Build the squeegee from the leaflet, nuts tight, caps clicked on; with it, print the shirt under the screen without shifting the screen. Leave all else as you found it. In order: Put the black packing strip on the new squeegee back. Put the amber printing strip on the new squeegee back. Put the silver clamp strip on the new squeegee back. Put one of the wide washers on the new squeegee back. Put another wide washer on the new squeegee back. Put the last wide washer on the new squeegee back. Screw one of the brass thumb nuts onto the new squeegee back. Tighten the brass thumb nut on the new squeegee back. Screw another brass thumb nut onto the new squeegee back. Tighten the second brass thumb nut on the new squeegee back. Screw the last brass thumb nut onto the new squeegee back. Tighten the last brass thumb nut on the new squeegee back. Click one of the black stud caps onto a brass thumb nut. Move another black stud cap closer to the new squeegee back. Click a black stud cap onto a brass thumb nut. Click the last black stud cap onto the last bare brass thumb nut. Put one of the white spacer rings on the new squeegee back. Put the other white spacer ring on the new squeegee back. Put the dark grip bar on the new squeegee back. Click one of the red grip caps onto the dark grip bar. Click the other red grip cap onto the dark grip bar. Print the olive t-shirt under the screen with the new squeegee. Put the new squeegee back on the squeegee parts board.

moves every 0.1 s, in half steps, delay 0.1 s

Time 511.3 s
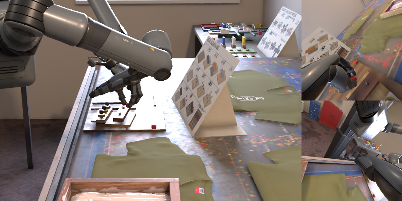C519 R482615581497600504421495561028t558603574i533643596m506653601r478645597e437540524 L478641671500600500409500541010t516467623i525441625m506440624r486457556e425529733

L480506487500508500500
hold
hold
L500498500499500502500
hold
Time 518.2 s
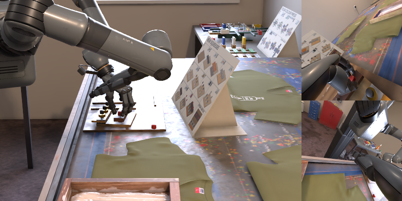C519 R482615581497600504421496561028t558603574i533643596m506653601r478645597e437540524 L474648669502600495411504546022t517472623i525434624m506434624r487460565e421546745

Lr500500501e473554533
Le473556528
L500498500
L500492500
L503472499
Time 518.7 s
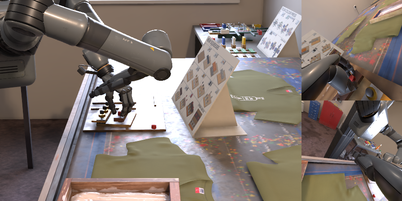C519 R482615581497600503421496561028t558603574i533643596m506653601r478645597e437540524 L474647669503600495411505546021t517472623i525434624m506434624r487460566e416555751

L505448498499498502500
L508418498499496502500
L511396497500496500500
L514380499500496500500
L517376498502494501500
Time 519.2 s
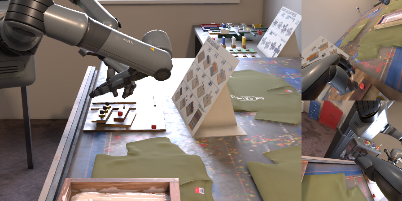C519 R482615581497600504421495561028t558603574i533643596m506653601r478645597e437540524 L476624668503600495410505543021t517472623i525434624m506434624r487460566e411542751

L522382494501492503500
L532394492501490503500
L558424491503480504500
L581460485504472502500
L588500482504470502500
